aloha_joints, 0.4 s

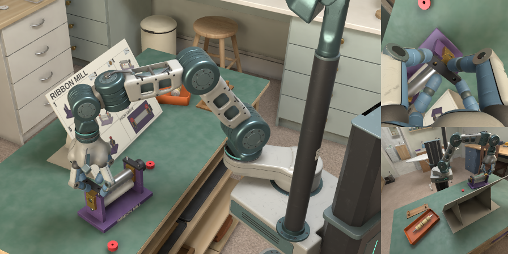R joints -37 -32 28 76 1 76 59, 355 512 139, 0 0 -100, 99 15 0, 62, tips 0 -39 157, 20 0 151, 0 42 157, -20 0 151. Torso joints 509. Base. Camera -579 1028 1090, 59 -55 -59, -67 -74 2
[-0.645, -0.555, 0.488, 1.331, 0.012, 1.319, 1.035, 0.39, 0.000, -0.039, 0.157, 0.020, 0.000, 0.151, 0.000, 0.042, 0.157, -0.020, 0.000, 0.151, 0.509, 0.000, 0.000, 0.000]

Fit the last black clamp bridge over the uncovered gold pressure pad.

[-0.643, -0.556, 0.493, 1.338, 0.010, 1.307, 1.037, 0.29, 0.000, -0.029, 0.154, 0.026, 0.000, 0.153, 0.000, 0.024, 0.152, -0.025, 0.000, 0.153, 0.510, 0.000, 0.000, 0.000]
